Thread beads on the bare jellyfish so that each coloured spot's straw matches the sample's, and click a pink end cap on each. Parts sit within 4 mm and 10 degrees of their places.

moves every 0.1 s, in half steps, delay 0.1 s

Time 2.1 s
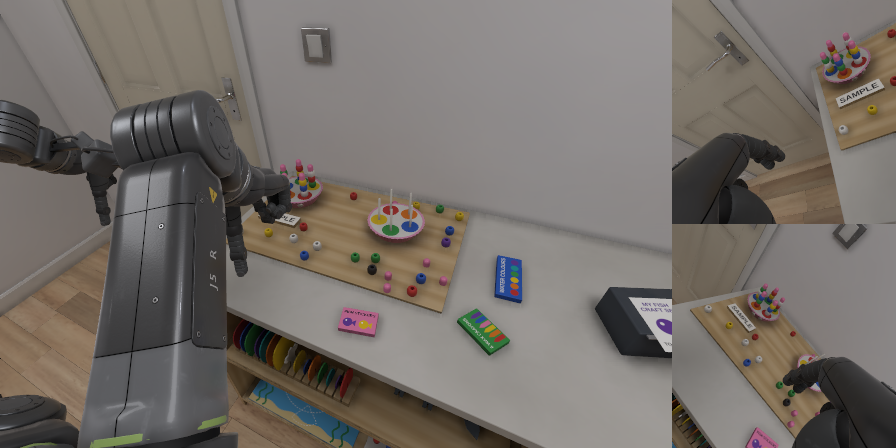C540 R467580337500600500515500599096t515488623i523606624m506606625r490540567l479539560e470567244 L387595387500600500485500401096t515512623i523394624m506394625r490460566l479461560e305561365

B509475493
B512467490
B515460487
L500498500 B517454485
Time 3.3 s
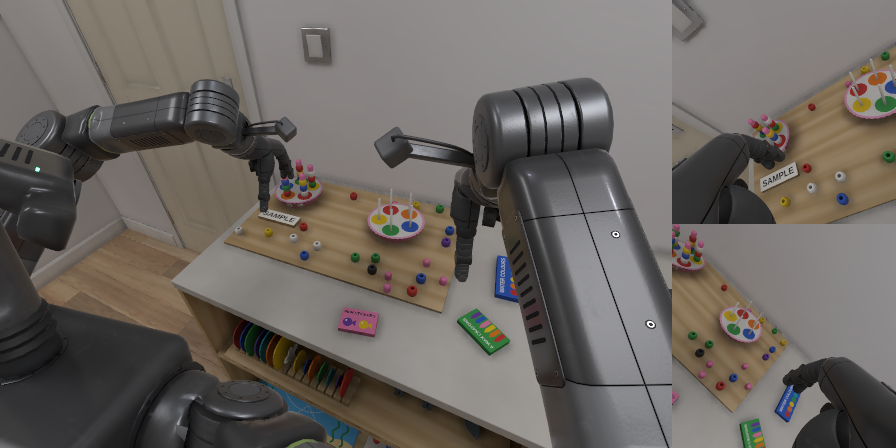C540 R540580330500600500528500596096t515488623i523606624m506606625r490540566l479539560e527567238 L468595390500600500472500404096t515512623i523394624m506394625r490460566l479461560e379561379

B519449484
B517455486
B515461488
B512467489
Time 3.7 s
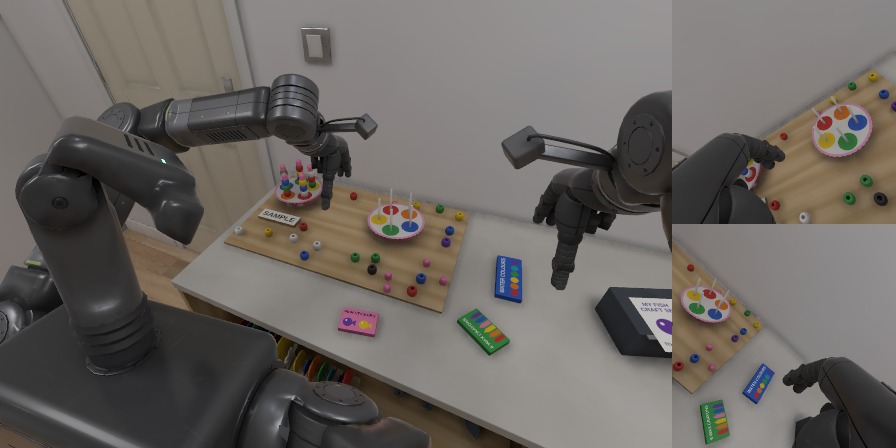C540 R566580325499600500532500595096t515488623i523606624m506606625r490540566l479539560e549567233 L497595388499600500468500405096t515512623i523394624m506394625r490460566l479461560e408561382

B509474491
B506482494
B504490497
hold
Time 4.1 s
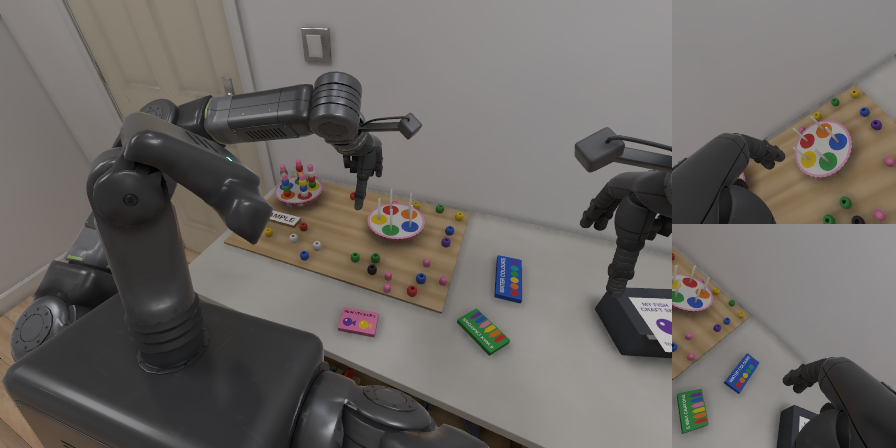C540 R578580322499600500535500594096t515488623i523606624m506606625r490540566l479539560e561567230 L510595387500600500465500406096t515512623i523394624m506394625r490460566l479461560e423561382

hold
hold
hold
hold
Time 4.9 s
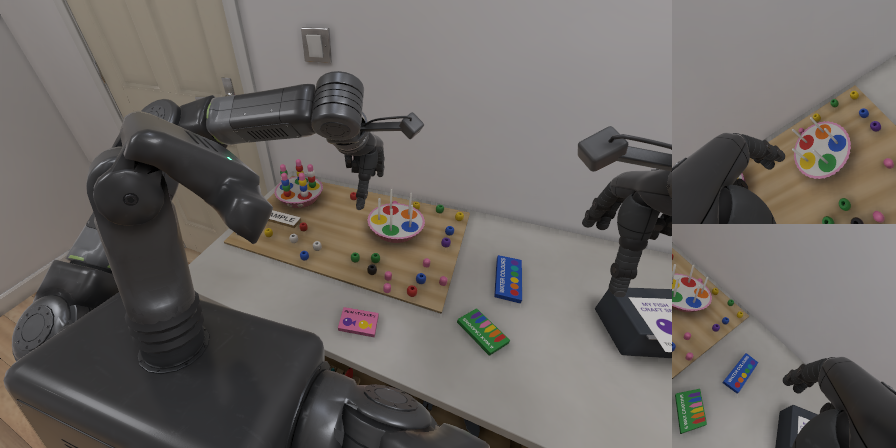C540 R578580322500600500535500594096t515488623i523606624m506606625r490540566l479539560e562567230 L510595387500600500465500406096t515512623i523394624m506394625r490460566l479461560e425561382

R499510501e515528510 L499510501e515536513
R502528504499500501500e530562524 L500530503499500501500e529584531
R502544507e533584529 L502550504e536610537
R500548506e529588528 L502552504e536612535
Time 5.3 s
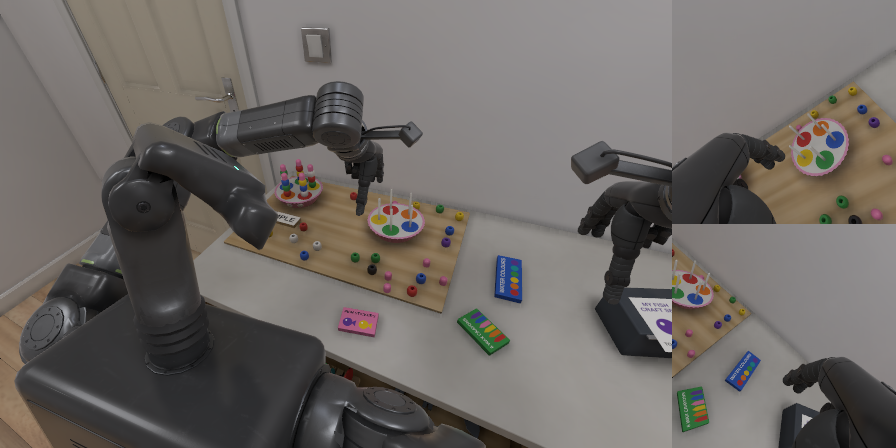C540 R578585322499600499535501594096t515488623i523606624m506606625r490540566l479539560e565574233 L510600387499600499465499406096t515512623i523394624m506394625r490460566l479461560e428570386

R497546500499500499500e526586525 L497548500e537606527
R494536495e521576524 L494536495e532584521
R492520491501500499500e514564523 L494520492501500499500e521548513
R492502491e510542516 L497500492
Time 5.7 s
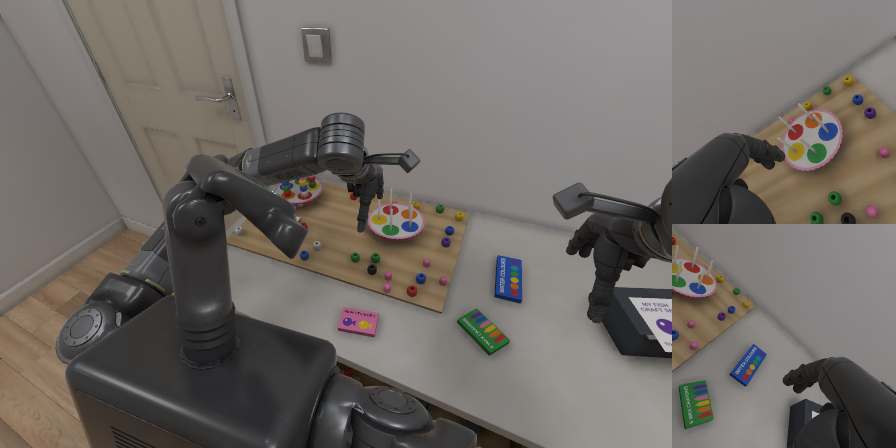C540 R578595323499600499535501594096t515488623i523606624m506606625r490540566l479539560e571592239 L510611388499600499465499406096t515512623i523394624m506394625r490460566l479461560e435593393

R495494493 L497490495
hold
R497500497500500500500
L497504500500500500500
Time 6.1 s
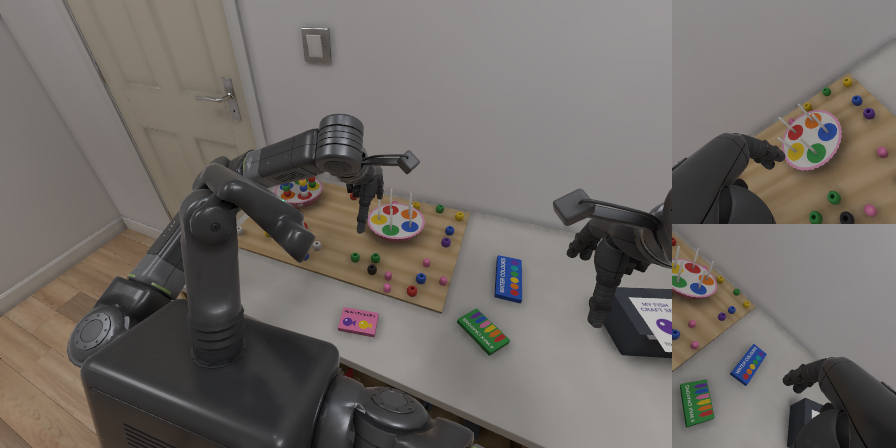C540 R578595322500600500535500594096t515488623i523606624m506606625r490540566l479539560e572597241 L510609387500600500465500406096t515512623i523394624m506394625r490460566l479461560e436594393

hold
Re482480484
Re460458467 L497498500
Re451450465
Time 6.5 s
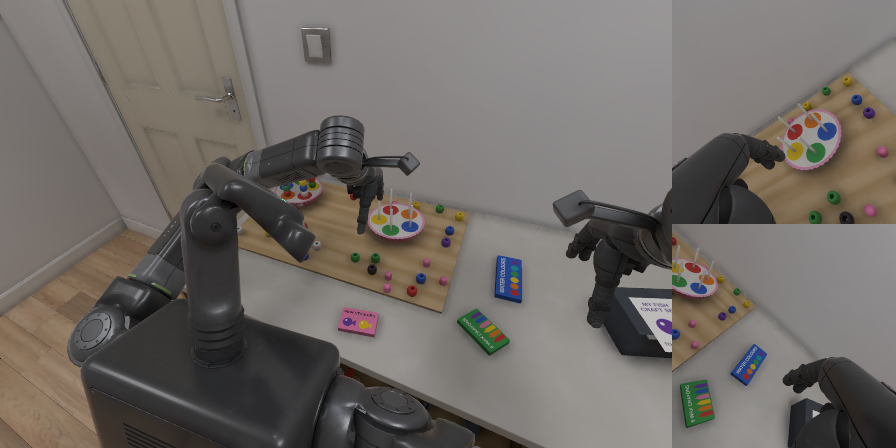C540 R578595322499600500535500594096t515488623i523606624m506606625r490540566l479539560e570596239 L510610387500600500465500406096t515512623i523394624m506394625r490460566l479461560e436595393

Re449450471
Re445446475
Re442446481
Re442446487
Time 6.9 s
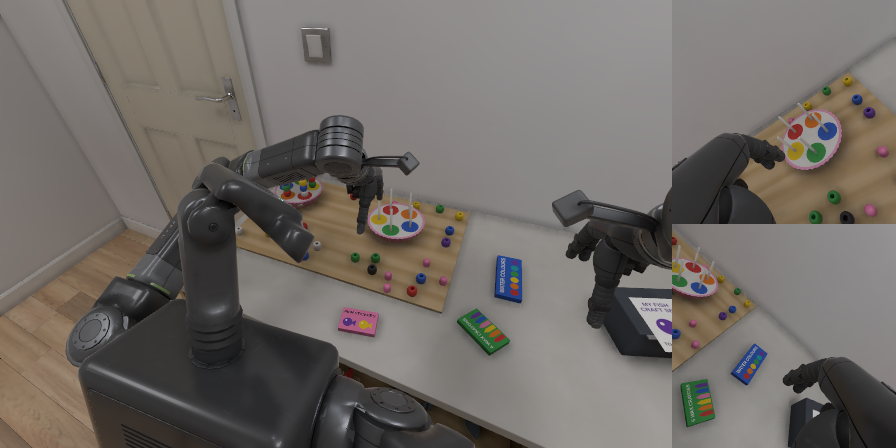C540 R578595322499600500534501594096t515488623i523606624m506606625r490540566l479539560e558584232 L510610387500600500465500406096t515512623i523394624m506394625r490460566l479461560e436595393

Re442448494
Re450456499
hold
hold
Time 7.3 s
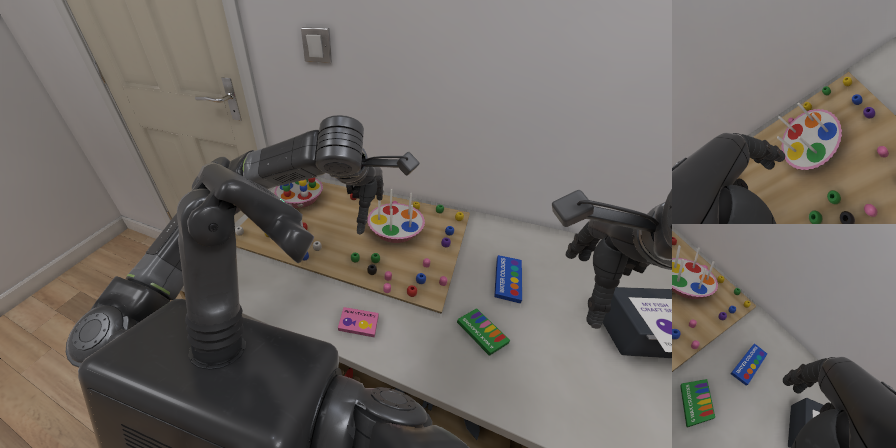C540 R578595322500600500535500594096t515488623i523606624m506606625r490540566l479539560e546573230 L510610387500600500465500406096t515512623i523394624m506394625r490460566l479461560e436595393

hold
L495502503t500495501i500508501m500505500e493496502
L492508509t500490501i500514501m500511500e485494505
L489512512t500489501i501514500m500512500e485494505
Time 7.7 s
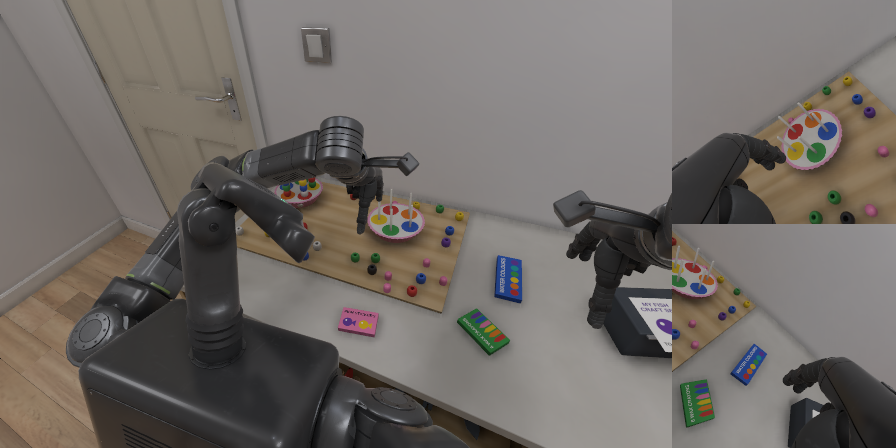C540 R578595322499600500535500594096t515488623i523606624m506606625r490540566l479539560e545572230 L510611388500600500465500406096t515509624i523400625m506397625r490460566l479461560e435594393

L488516513t500487500i501511500m500512500e483498507
L488522516t500488500i500512500m500512500e476496509
L487534518t500488500i500513500m500512500e472498510
L486540519t500487500i500512500m500512500e468500512
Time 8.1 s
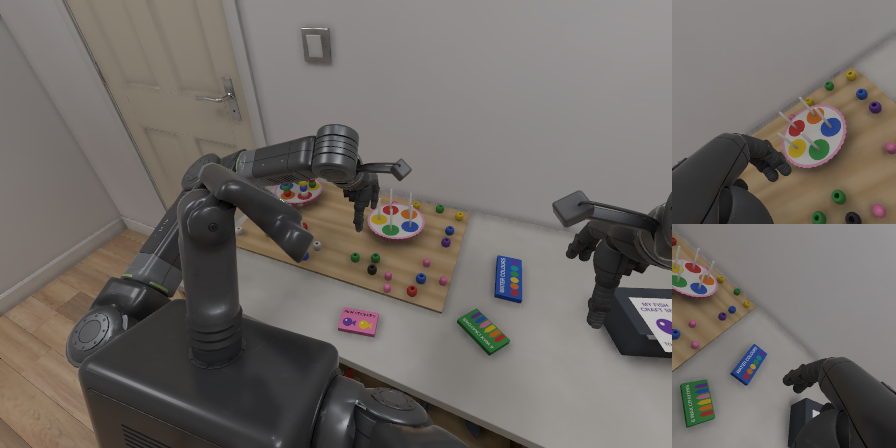C540 R578595322499600500535500594096t515488623i523606624m506606625r490540566l479539560e545573230 L508616391500600500465500406063t515493624i524417625m506413625r490460566l479461560e430593395

L487540518t500489500i500511500m500512500e472494507
L488542519t500490500i500505500m500512500e472496507
L488542516t500492500i500504500m500505500e476496506
L488546516t500497500i500502500m500504500e481512510
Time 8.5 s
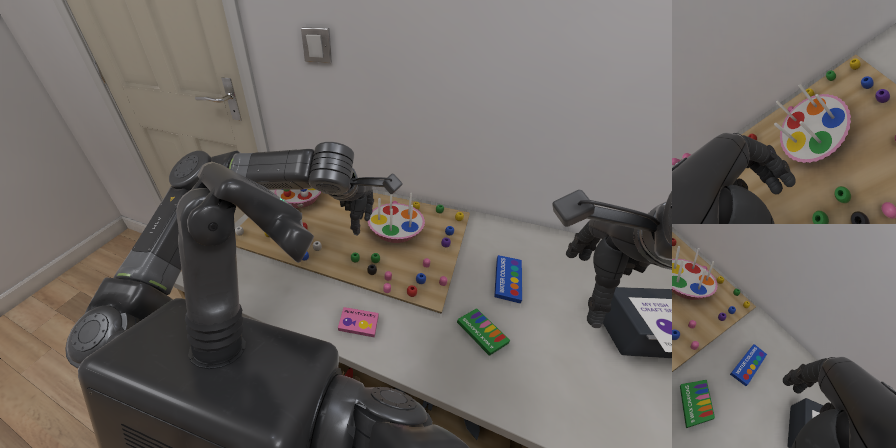C540 R578595322500600500535500594096t515488623i523606624m506606625r490540566l479539560e545572230 L506625395500600500465500406036t515480624i524429625m506428625r490460566l479461560e424592397

L488544516t500497500e485520511
L490546515t500495499i500503499m500504499r500500499l500500499
L489546512t500499500i500501500m501501500r499500500l501500500
L491544510t499500500r499500500
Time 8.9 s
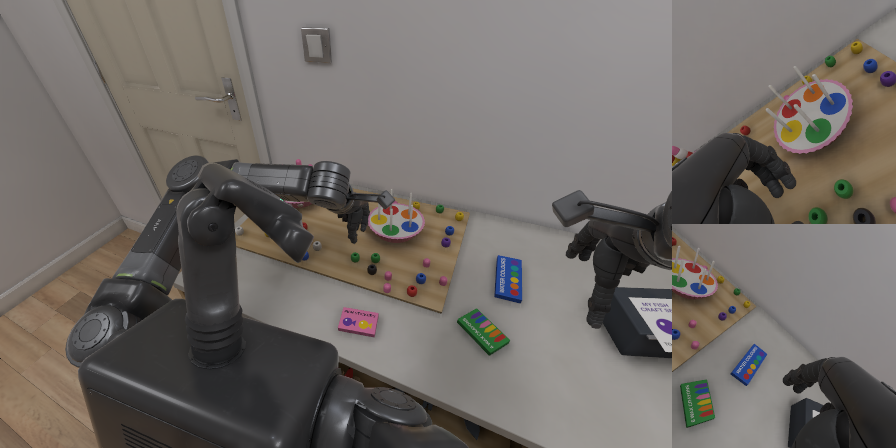C540 R578595322499600500535500594096t515488623i523606624m506606625r490540566l479539560e545573230 L504636399500600500465500406028t515475624i524432625m506432625r490460566l479461559e420596400

L492540509501500499500t500501500r500500501
L493540507i500499500
L495536506
L496530504
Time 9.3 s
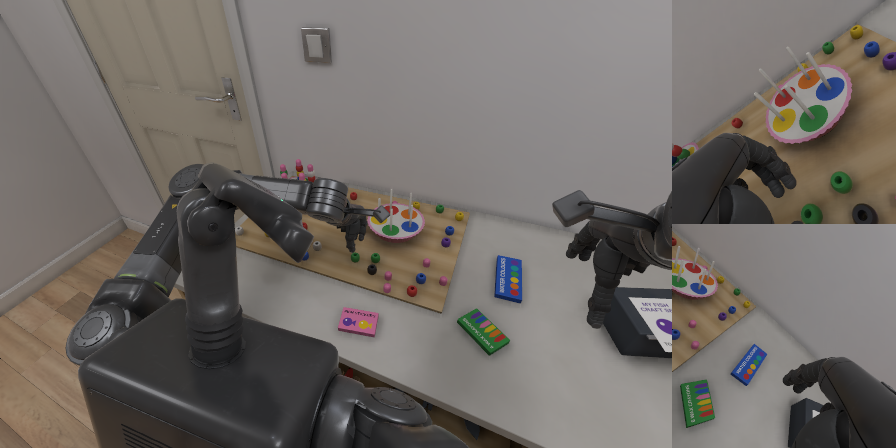C540 R578595322499600500535500594096t515488623i523606624m506606625r490540566l479539560e545573230 L502646401500600500465500406029t515475624i524431625m507431625r490460567l479461560e418602402

L496522502r500500499
L497516500
L497512500
L497508500
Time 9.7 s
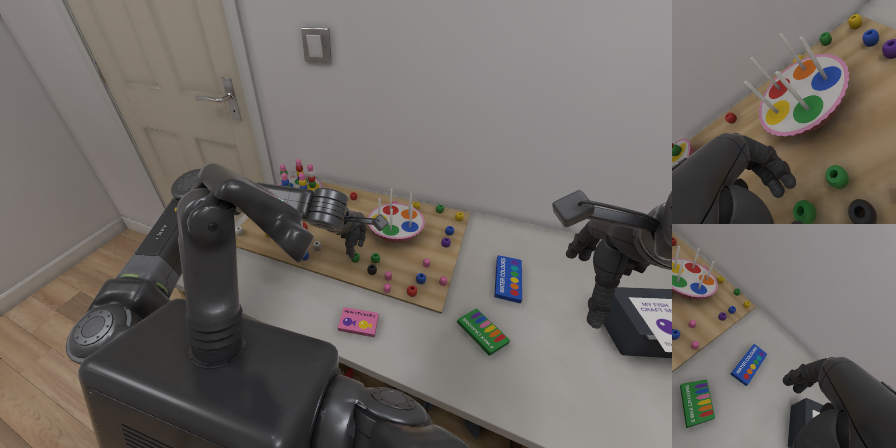C540 R578595322499600500535500594096t515488623i523606624m506606625r490540566l479539560e545573230 L502651402500600500465500406030t515475624i524431625m507431625r490460566l479461560e417606402

hold
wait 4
L497496497
L497494497
hold
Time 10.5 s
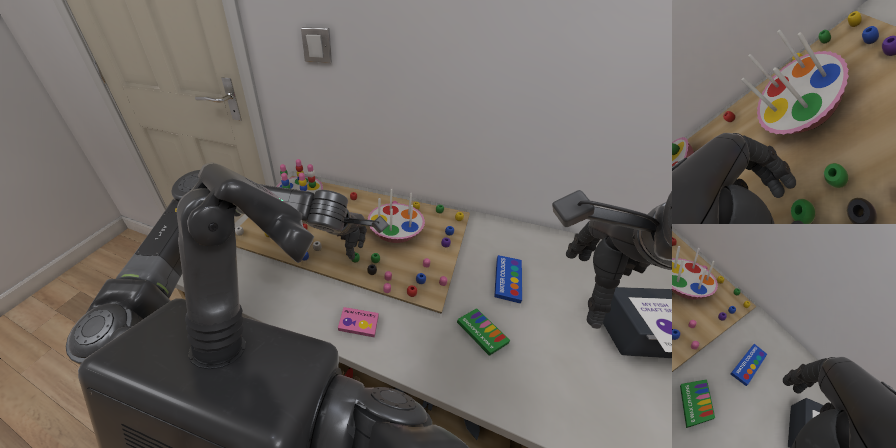C540 R578595322499600500535500594096t515488623i523606624m506606625r490540566l479539560e545573230 L502652402500600500465500406030t515475624i524431625m507431625r490460566l479461560e417606403

hold
hold
L499512499
L497524497e501508501
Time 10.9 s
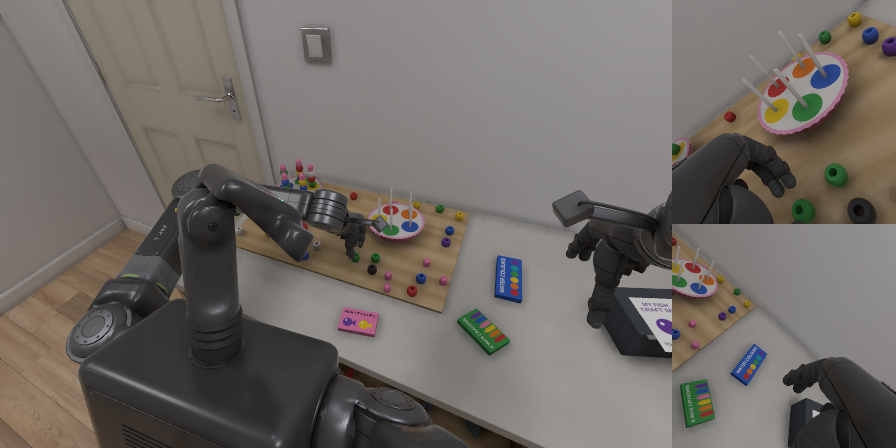C540 R578595322499600500535500594096t515488623i523606624m506606625r490540566l479539560e545573230 L502651402500600500465500406030t515475624i524431625m507431625r490460566l479461560e417606403

L497526497
L497520500
L499512499
hold
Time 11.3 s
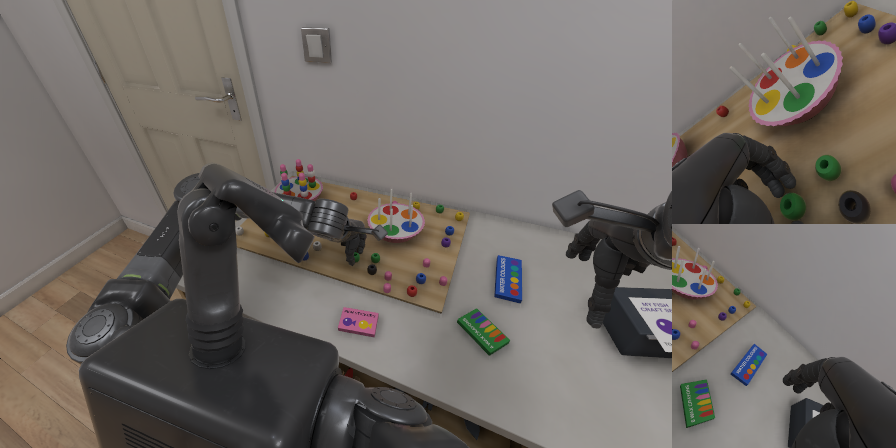C540 R578595322499600500535500594096t515488623i523606624m506606625r490540566l479539560e545573230 L502657402500600500465500406030t515475624i524431625m507431625r490460566l479461560e417608403

hold
hold
R488500513500492500500t500505501i500491501m500494500e520508507 L497500500t500496500i500505500m500505500
R479502530500484500500t500511501i500486501m500489500e544520517
R471512541500476500500t500511501i501487500m500488500e564532527 Li500505500
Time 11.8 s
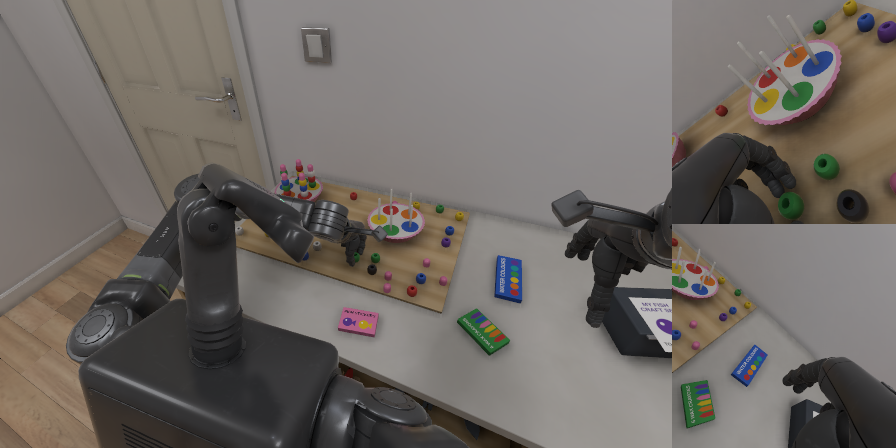C540 R577595323500600500532500595096t515489623i523603625m506605625r490540566l479539560e547573231 L502657401500600500465500406028t515475624i524432625m507432625r490460566l479461560e417609403

R466522550500470500500t500513500i501489500m500488500e566532534 Lt500501500i500501500
R462530555501466499500t500512500i500488500m500488500e555520538 Lt500494499i499503499m499504499r500500499l500500499
R460534558501464499500t500512500i500487500m500488500e545510543 L499494499t500499500i500501500m500501500r500499500l499500500
R460534558500466500500t500512500i500488500m500488500 L499476501t500497500i500502500m500502500
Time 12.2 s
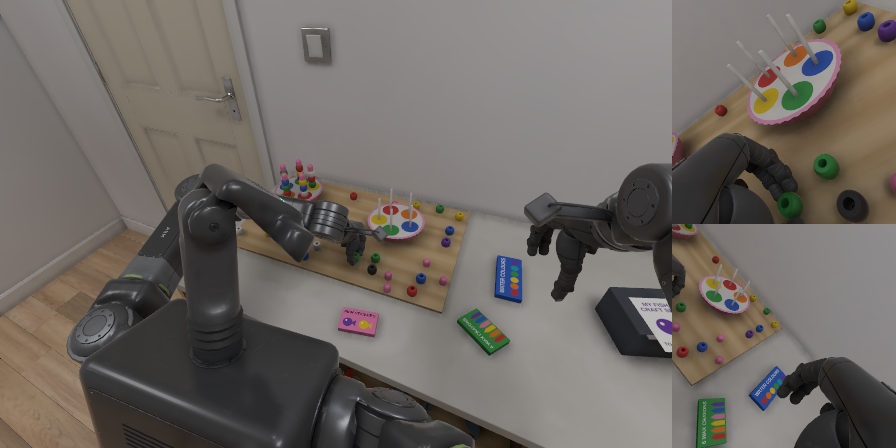C540 R570600334500600500511500599067t515505624i524585625m506589625r490540566l479539560e560579238 L502658402500600500465500406020t515472624i524436625m506437625r490460566l479461559e417609403

R460538558500466500500t500511500i500489500m500488500 L500454506t501491498i499505499m500505498r500500498l500500498
R461540559501466501500t500510500i500495500m500488500 L510432516t501485496i499508498m499507497r500500497
R461544559501466501500t500509500i500496500m500495500 L519418527500498500500t501489497i499506498m499505498r500500497l501499497
R461546559503466500500t500503500m500496500 L527420542500496500500t501491498r500500497l501499497e523460486
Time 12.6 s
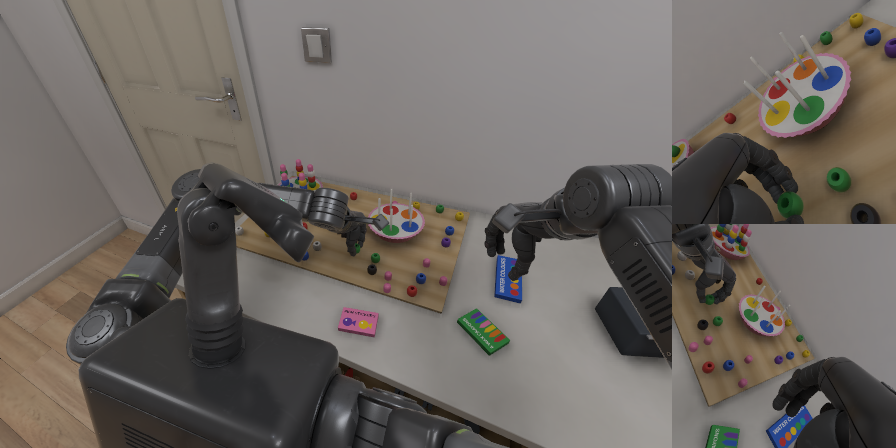C540 R562609347500600499485501599038t515519624i524571625m506573625r490540566l479539560e568580249 L503649404500600500465500406017t515469624i524438625m506439625r490460564l478461558e418605402

R460546558503466500500t500503500 L533428553500494500500t501494499i499504499m500503499r500500497e532462482
R460548558501466501500t500504499i500497499m500496499r500500499l500500499 L538438563500492500500t500496499m501502500r500500497l500499498
R462552558500466500500t500501500i500499500m500499500r500501500l501500500 L542448567501492499500t500497499i500503500m501501500r500499497l500500498
R461556559500466500500 L542460567501494499500t500498500i500502500r500499499l500500499
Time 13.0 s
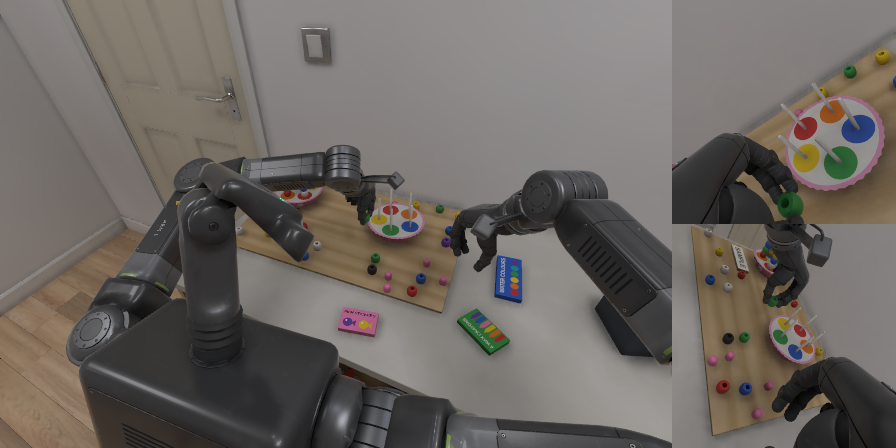C540 R554620360500600500460500592029t515524624i524569625m506569625r490540566l478539559e574578263 L511633415500600500469499405017t515470624i524437625m506439625r490460560l479460555e424597399

R462558558503466500500 L539470561501494499500t500498500m500501500r500499501l500500501
R462564555503466500500i500501500m500501500 L528486546501494499500t500499500r500500502
R465570552501468501500 L517498529m499500500r500500503l500501502
R469572544501474501500e506510578 L505502515i500501500l501501502
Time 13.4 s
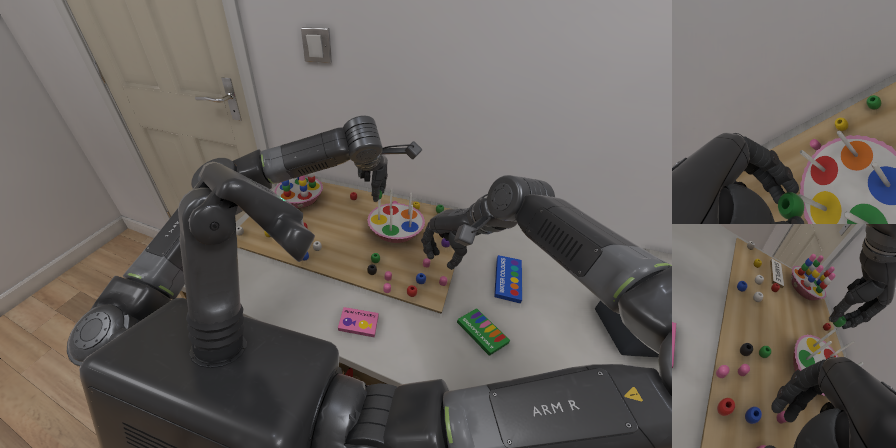C540 R546634373500600500437501578029t515524624i524569625m506569625r490541566l479539560e576578280 L519627428500600499474499403018t515471625i524438626m506439625r490459560l478459555e435596394

R474568536500480500500 Lr500501502l501501502
R484552521501488499500r500499500 Lt500499500m501500500r500501502
R493538507503494500500 Ll500500501
R496520502 Ll500500501
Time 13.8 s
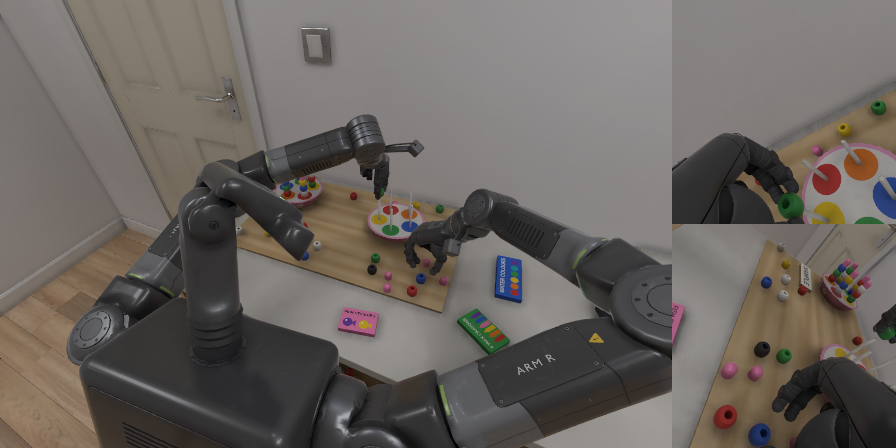C540 R541648381500600499426501567030t515524624i524569625m506569625r490541566l479539560e577580294 L520628431500600500474500403019t515471625i524437626m506438625r490460563l479461557e437596393

Ll500500501
Lr500500501
Ll500500501
hold
hold
